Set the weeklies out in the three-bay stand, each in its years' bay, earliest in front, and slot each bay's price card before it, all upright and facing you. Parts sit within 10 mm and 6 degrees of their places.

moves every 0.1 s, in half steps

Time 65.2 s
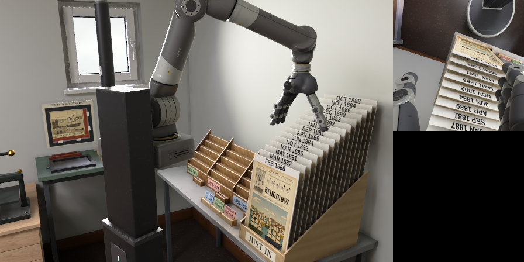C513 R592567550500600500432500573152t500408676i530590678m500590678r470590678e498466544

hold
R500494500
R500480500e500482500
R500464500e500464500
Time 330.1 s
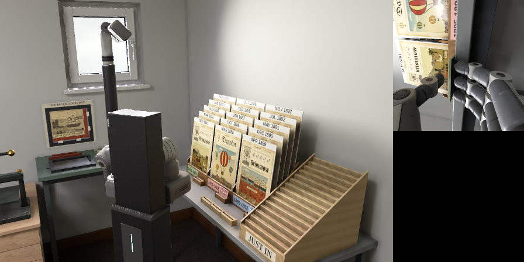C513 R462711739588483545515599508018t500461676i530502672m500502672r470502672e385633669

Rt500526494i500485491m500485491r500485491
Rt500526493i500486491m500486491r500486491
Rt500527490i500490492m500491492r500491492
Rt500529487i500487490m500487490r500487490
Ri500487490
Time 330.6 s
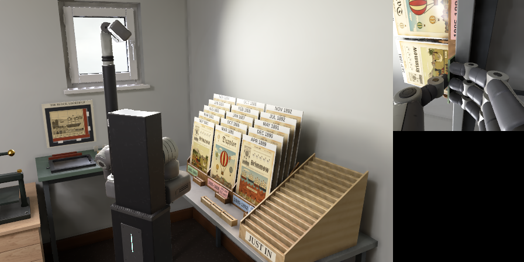C513 R462711739588483545515598508000t500473675i530493666m500493666r470493666e385633669

hold
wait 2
R498488499
R498472499499500502500
R500458500496500509500
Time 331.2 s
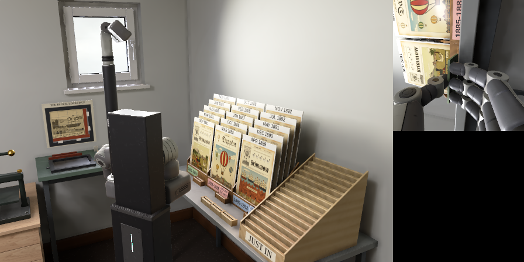C513 R462708738588483545515599507000t500473675i530493666m500493666r470493666e384630669

R502452501490500520500
R505450503487502527500
R511452505486502529500
R516456508486500529500
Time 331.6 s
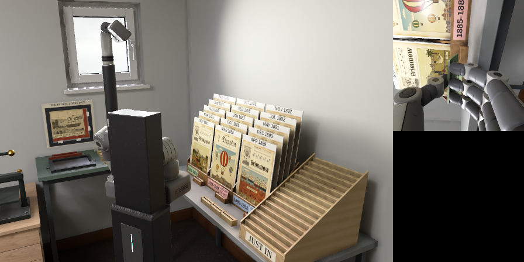C513 R463698739589503545497600498000t500473675i530493666m500493666r470493666e384605673

R516460508486500529500
R520464510485502530500
R521466511485502530500
R523468512486500529500
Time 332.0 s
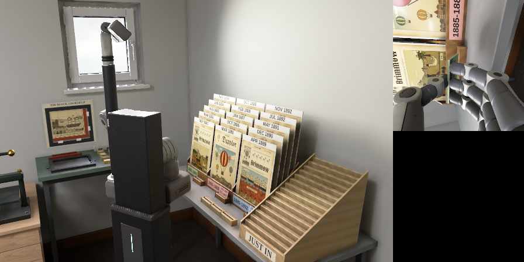C513 R467690741586529543475596487000t500473675i530493666m500493666r470493666e394580676

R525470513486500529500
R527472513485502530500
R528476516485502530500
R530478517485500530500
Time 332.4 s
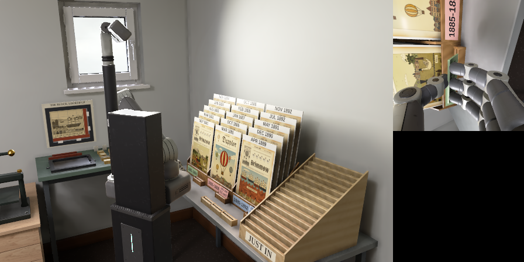C513 R473685744577552538454586477000t500473675i530493666m500493666r470493666e410560678

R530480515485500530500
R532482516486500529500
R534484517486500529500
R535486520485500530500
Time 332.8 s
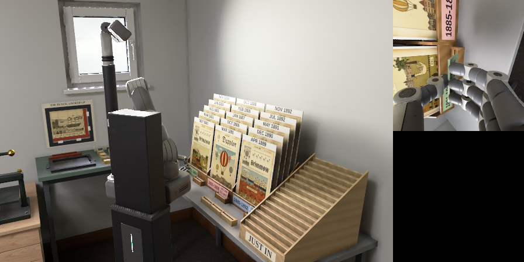C513 R478682747565569532439573469000t500472676i530492665m500492665r470492665e430546678

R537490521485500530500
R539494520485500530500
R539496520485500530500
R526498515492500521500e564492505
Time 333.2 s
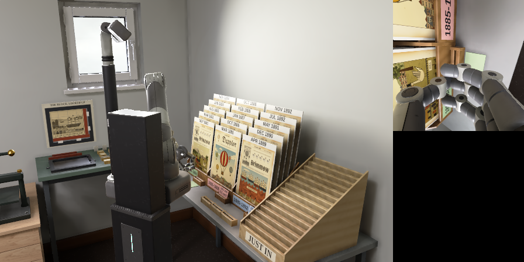C513 R487680752545586522423551461000t500479674i530480657m500495666r470480657e452541679

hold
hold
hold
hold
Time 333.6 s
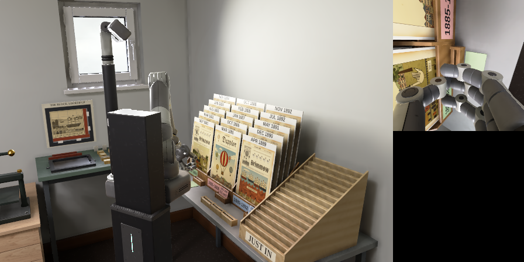C513 R488680753542588522421548461000t500479674i530480657m500495666r470480657e454540679

R482502491499500502500t500495502i500538520m500523511r500537520
R462504483497500505500t500486502i500546521m500531511r500545520
R447512476496500507500t500477502i500550517m500539511r500550517
R441524471495500511500t500471501i500538506m500536505r500539506
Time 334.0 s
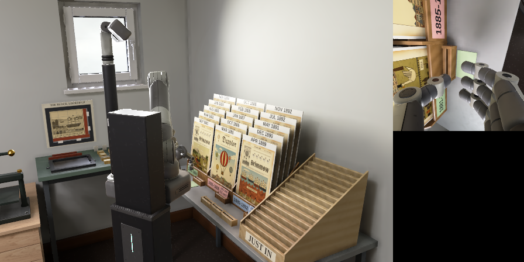C513 R481682750539590520420544460028t500469676i530520677m500521676r470519676e453539678

R442542473492500512500t500470500i500535502m500535502r500536502
R453552479492500512500t500470500i500532501m500534501r500532501
R471552486495500511500t500471500i500533500m500532500r500533500
R487542494t500472499i500527499m500529499r500527499
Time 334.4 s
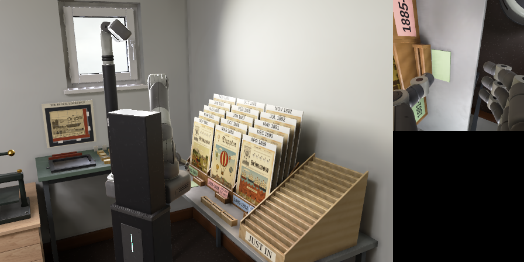C513 R470692745532593516417536458102t500436677i530560679m500561679r470560679e453543682

R496522498498500504500t500471500i500526500m500527500r500526500
Rt500478499i500516500m500516500r500516500
Rt500488499m500508500
Ri500507499m500504499r500507499
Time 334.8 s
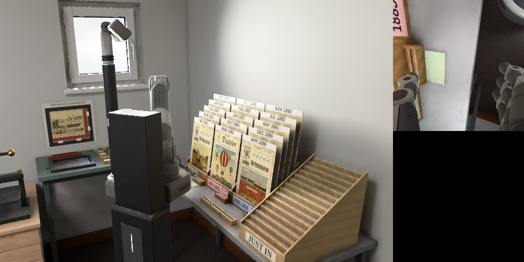C513 R470695744531594515416534458152t500408676i530585679m500587679r470585679e454545684

R500500500r500505499
hold
hold
Rm500501500
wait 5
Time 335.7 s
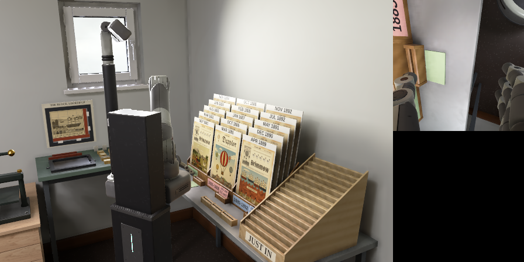C513 R470695745531594515416534458152t500407676i530591678m500591678r470590678e454545683

R500520500
R500540500
R500552500502500501500
R498554499
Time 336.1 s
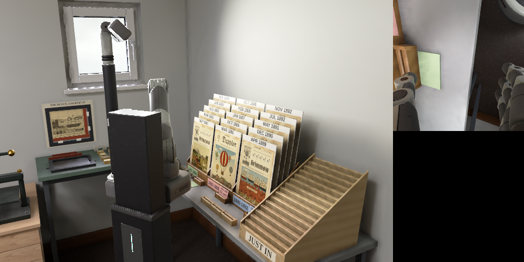C513 R470702745530594515416534458152t500407676i530591678m500591678r470590678e451550687

R499542497
R500526500
R500516500
R500512500
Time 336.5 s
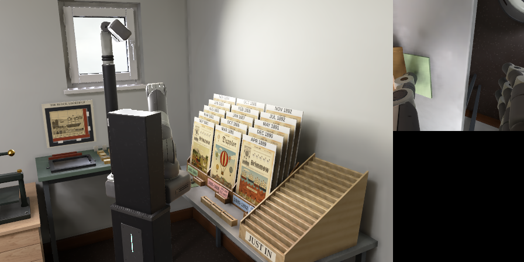C513 R470709745530594516416534458152t500407676i530591678m500591678r470590678e449555691

R495506497
R489504495
R479502489
R470502483t500503501
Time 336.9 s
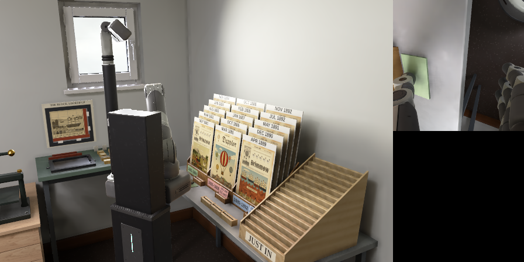C513 R467710743531594516416535458152t500405675i530591678m500591678r470590678e446556691

R462502481
R462502481t500504502
R462502481
R463502479
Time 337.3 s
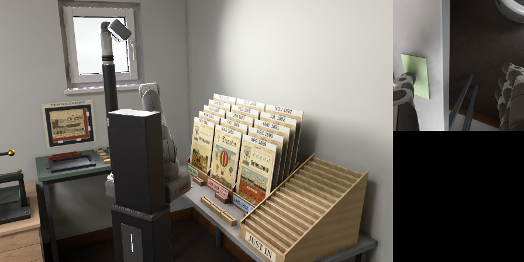C513 R459710740531594516416535458152t500405675i530591678m500591678r470590678e440555689

R462500479t500505503
R463500479t500506503
R464502482
R470502485
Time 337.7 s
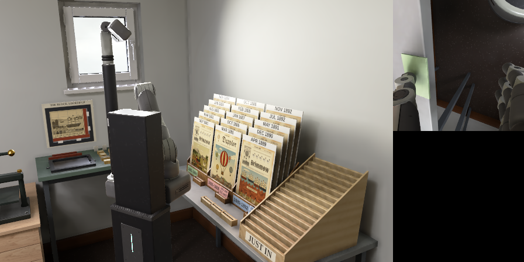C513 R451710735531594516416535458152t500406675i530591678m500591678r470590678e434554686

R480502490t500506502
hold
Rt500506502
hold
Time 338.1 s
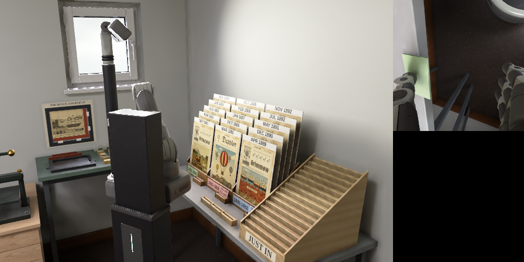C513 R449710734531594516416535458152t500407675i530591678m500591678r470590678e432554686

R499500497499500502500
R501488498502500496500
R502478501504500491500
R500480500508500484500t500500501
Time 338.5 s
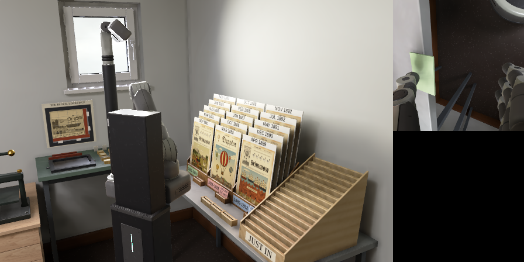C513 R449707734536592519418540459152t500411677i530591678m500591678r470590678e429553684

R499490497513502475500t500497499
R496496498515500470500
R496498500515500470500t500498499
R498500499515500470500
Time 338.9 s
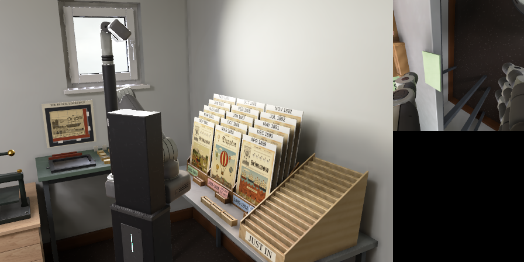C513 R449706734554580527429560465152t500408676i530591678m500591678r470590678e410559677

R498502499515500470500
R496504498515500470500
R497506501515500470500e424570469
R500506500515500470500
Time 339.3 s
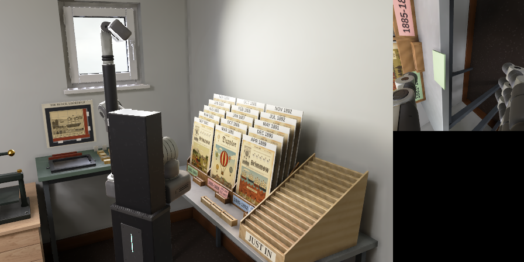C513 R449706734570562535444579473152t500407676i530591678m500591678r470590678e393572671

R498506499515500470500
R500506500515500470500
R500508500515500470500
R500510500514500471500
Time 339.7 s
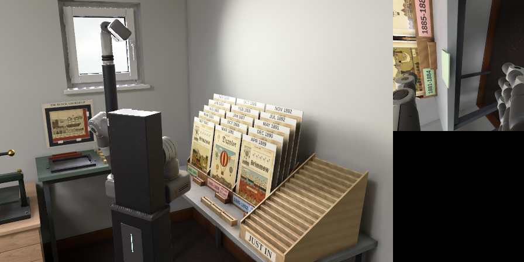C513 R449707734581543540461590481152t500407676i530591678m500591678r470590678e382589665

R502510501514500471500
R504508502514498471500
R504508500514498471500
R504510500515500470500
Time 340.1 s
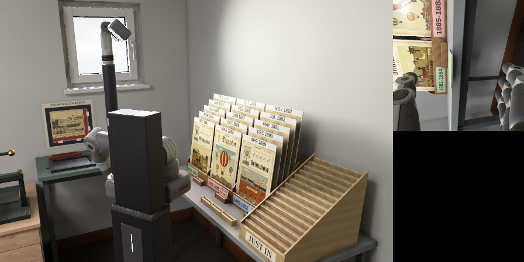C513 R450709735588516544485599493152t500407676i530591678m500591678r470590678e376607660

R505510503515500470500
R505510503514500471500
R505508503514500471500
R507508504513498473500
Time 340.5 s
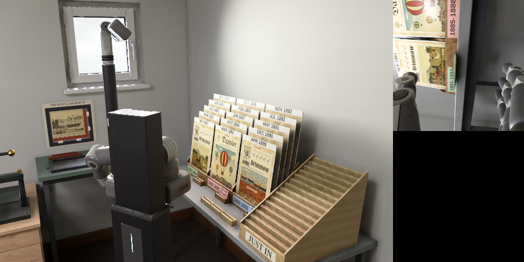C513 R451710735589492544507600504152t500407676i530591678m500591678r470590678e376629657

R505508503512498477500e516570495
R504504502506500487500
hold
hold
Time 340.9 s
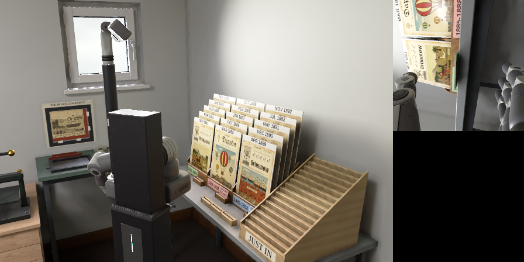C513 R452711736588483544515598508152t500407676i530591678m500591678r470590678e378638656

hold
Rt500500498i500500499m500499499r500500499
Rt500496497i500493502m500491503r500492502
Rt500512505i500481506m500481506r500481506
Rt500517506i500481505m500481505r500481505
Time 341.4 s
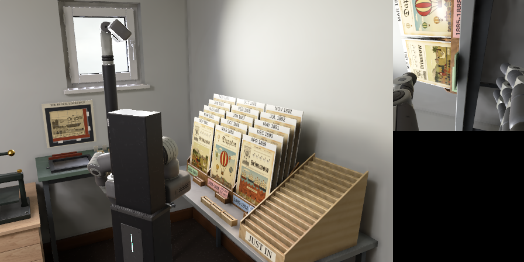C513 R452711736588483544515599508152t500407675i530585680m500583680r470583680e378638656

Ri500481504m500481504r500481504
Rt500510503i500481503m500481503r500481503
Rt500508501i500481502m500481502r500481502
Rt500507501i500481501m500481501r500481501
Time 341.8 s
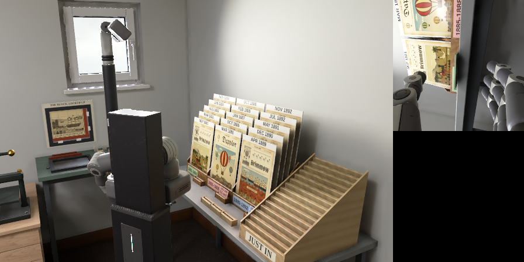C513 R452711736588483544515599508112t500424681i530560685m500559685r470559685e378638656

Rt500508501i500481500m500481500r500481500
Rt500509500i500481499m500481499r500481499
Rt500509500i500481498m500481498r500481498
Rt500511499i500482497m500482497r500482497
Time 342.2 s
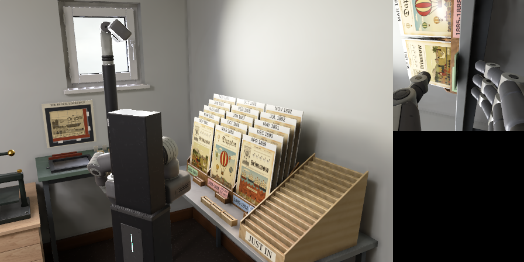C513 R452711736588483544515599508084t500432682i530541684m500539685r470540685e378638656

Rt500495495i500502498m500502498r500501498
Rt500509498i500482496m500482496r500482496
Rt500519498i500482495m500482495r500482495
Rt500525499i500482495m500482495r500482495
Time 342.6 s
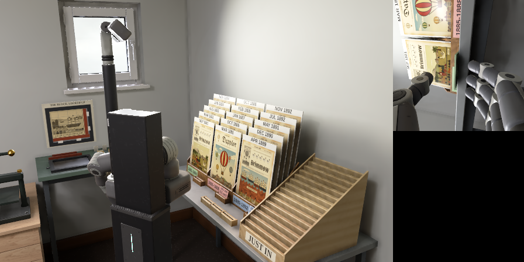C513 R452711736588483544515599508065t500438679i530527681m500526682r470525681e378638656

Rt500522498i500483494m500483494r500483494
Rt500515497i500486494m500488494r500488494
Ri500488494m500489494r500489494
Ri500493495m500493495
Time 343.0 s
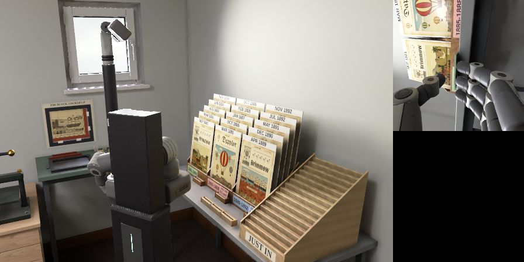C513 R452711736588483544515599508017t500463677i530503673m500503673r470503673e378638656

hold
Rt500501499r500498499
Rr500499499
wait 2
R515500505
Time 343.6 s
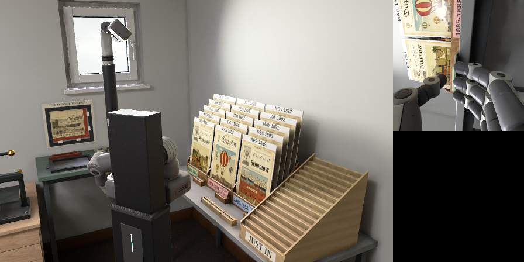C513 R452711736588483544515599508011t500465676i530500670m500500671r470500670e378638656

R530500513e513498524
R533502514e517494533
R530502513e515496528
R523498512e510498516
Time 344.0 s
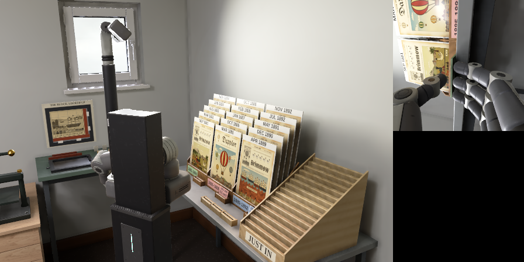C513 R458711739588483544515599508011t500465676i530500670m500500671r470500670e381637662

R520498510e509502513
R518500509
R516500508
hold
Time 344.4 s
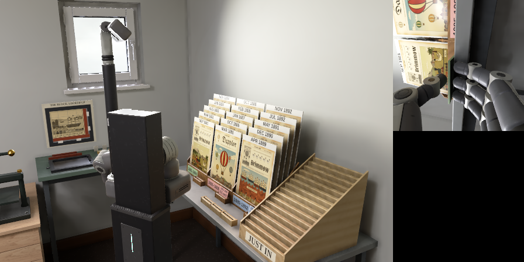C513 R462711741588483544515599508011t500465676i530500670m500500671r470500670e383637664

hold
R500500500
hold
Rt500511500i500492494m500492494r500492494
Rt500522496i500486490m500486491r500486491
Rt500525493i500486490m500487491r500487491
